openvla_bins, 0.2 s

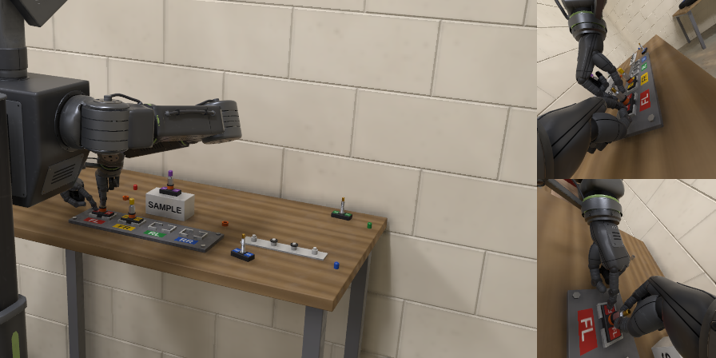R -438 55 1827, -6 95 31, -35 -31 88, 4, tips 13 28 105, 14 50 106, 5 38 58, -8 35 52, -18 34 47. L -514 85 1853, 17 93 32, -98 18 -1, 0, tips 28 -66 79, 24 -92 102, 4 -34 54, -8 -32 50, -18 -32 46. Base. Camera 1567, 5 -95 -31

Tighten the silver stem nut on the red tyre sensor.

128 128 128 128 128 128 31 128 124 128 128 130 128 128 128 128 128 128 128 128 128 128 128 128 128 128 128 128 0 128 128 128 128 128 128 128 128 128 128 128 128 128 128 128 128 128 128
